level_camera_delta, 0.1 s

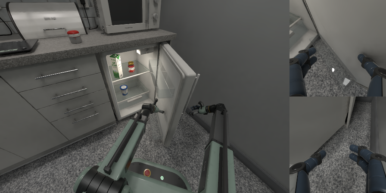R 438 757 634, -53 69 48, 67 0 74, 54, tips 0 -36 146, 12 35 147, -12 35 147. L 113 696 604, 40 71 58, 83 0 -56, 97, tips 0 57 146, 12 -58 147, -12 -58 147. Camera 1090, 0 67 74, 100 0 0

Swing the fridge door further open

R500500500500500500501t500500500i500500500m500500500 L559500499500500500505t500505499i500499499m500499499
